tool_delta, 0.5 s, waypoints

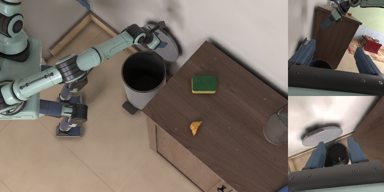R 7 1540 815, 44 84 32, 59 0 -81, 53. L -282 1483 997, 72 7 -70, -68 -14 -72, 94. Camera 2263, -4 94 33, 100 4 0

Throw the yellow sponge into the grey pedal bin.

R532590393482500526528 L500500500
